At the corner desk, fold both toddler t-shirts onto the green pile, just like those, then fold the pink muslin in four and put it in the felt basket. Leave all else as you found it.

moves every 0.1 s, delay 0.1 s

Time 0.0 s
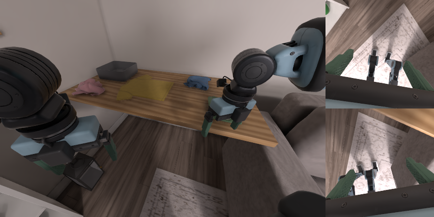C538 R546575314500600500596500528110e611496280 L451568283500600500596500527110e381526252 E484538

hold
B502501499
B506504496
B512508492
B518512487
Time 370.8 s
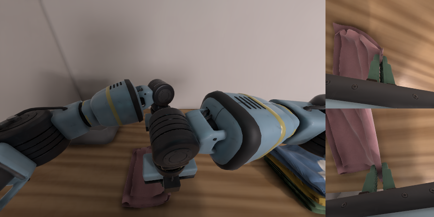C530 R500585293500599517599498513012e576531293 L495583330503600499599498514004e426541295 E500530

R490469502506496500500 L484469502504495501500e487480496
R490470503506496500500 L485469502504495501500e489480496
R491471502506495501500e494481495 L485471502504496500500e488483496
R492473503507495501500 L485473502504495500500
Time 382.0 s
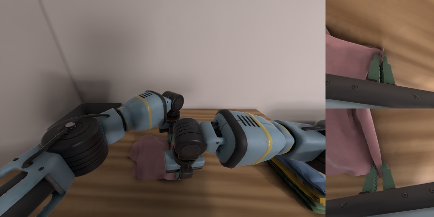C530 R512603307500599513599499513012e588546291 L507601344502600492599499513004e452546293 E500530

hold
R501500500
hold
hold
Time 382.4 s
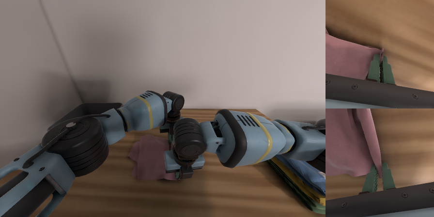C530 R512603307500599513599498513012e588545291 L507601344502600493599498513004e452546293 E500530

hold
hold
R500500500500500500510 L500501500500500500510
L500501500500500500508
R500500500500500500490
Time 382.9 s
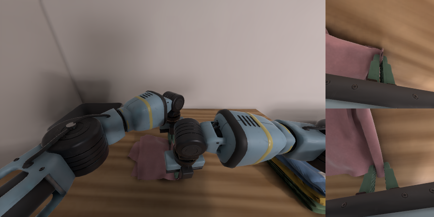C530 R512603307500599513599498513022e589545291 L507601344503600493599498513013e452546293 E500530

R500500500500500500490
hold
hold
R500500500500500500513 L501500500500500500512
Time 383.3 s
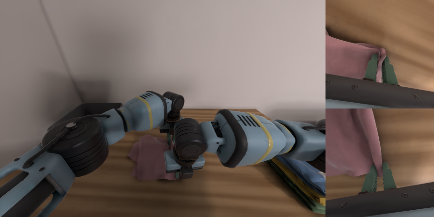C530 R512603307500599514599498513014e589545291 L507601344503600493599498513012e452546293 E500530

R501500500
R502500500 L502500500500500499500
R505500501501500501500 L505500501500500496500
R509500501501500502500 L509500501500500493500
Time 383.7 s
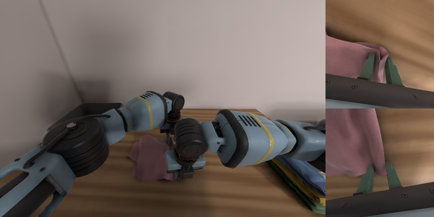C530 R513603307500599514599499513027e589545290 L508601344504600493599497513024e452546293 E500530

R514499502501500502500 L513499501500500492500
R516499502501500502500 L515498502500500492500
R516498502501500503500 L515498502500500492500
R514497502 L513496502500500493503
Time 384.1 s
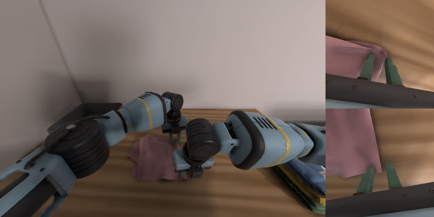C530 R519602308496599515599502513027e598546287 L514600345517598493598484513024e452548293 E500530

R512492502501499502500 L511491501500499494500
R510485501501498503504 L508485501501498495504
R508476501501497503500 L506477501501497496500
R506471502502496502515e511486493 L502472502501496497515
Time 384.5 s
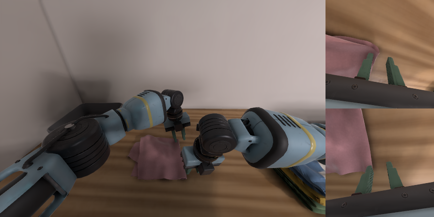C530 R524597309492598516599506515031e603545284 L518596346524597494596477515030e452547293 E500530

R502473506503492500500e503484497 L491473504501491500500
R498476510505487498500 L480477507501486503500
R496479512505484497500 L474479508500483504500
R496480513505484496500 L475480508500483503500
